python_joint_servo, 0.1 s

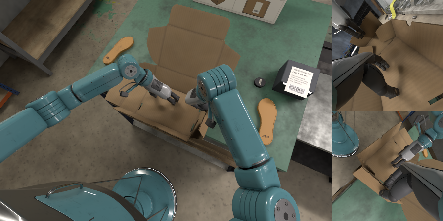R joints 70 23 -61 81 64 -90 -44, 535 -144 122, 16 -46 -87, 4 89 -46, 3, tips 16 27 124, 21 43 123, 6 46 123. L joints 55 13 -52 63 71 -65 -57, 541 32 17, 9 -1 -100, -8 100 -2, 69, tips 14 -4 124, 21 -88 125, 4 -89 125. Torso joints 360. Base. Camera 309 -160 707, 26 22 -94, 45 -89 -8
right.servo_j([1.222, 0.404, -1.069, 1.415, 1.110, -1.577, -0.765])
right.gripper.move(0.003)
right.move_thumb(0.016, 0.027, 0.124)
right.move_index(0.021, 0.043, 0.123)
right.move_middle(0.006, 0.046, 0.123)
left.servo_j([0.960, 0.224, -0.905, 1.097, 1.246, -1.133, -0.997])
left.gripper.move(0.069)
left.move_thumb(0.014, -0.004, 0.124)
left.move_index(0.021, -0.088, 0.125)
left.move_middle(0.004, -0.089, 0.125)
torso.move(0.360)
base.move(0.000, 0.000, 0.000)

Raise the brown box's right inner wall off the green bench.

right.servo_j([1.176, 0.475, -0.986, 1.429, 1.201, -1.515, -0.833])
right.gripper.move(0.016)
right.move_thumb(0.016, 0.022, 0.124)
right.move_index(0.022, 0.060, 0.125)
right.move_middle(0.007, 0.059, 0.124)
left.servo_j([0.948, 0.222, -0.901, 1.074, 1.257, -1.122, -1.027])
left.gripper.move(0.068)
left.move_thumb(0.015, -0.006, 0.125)
left.move_index(0.021, -0.088, 0.126)
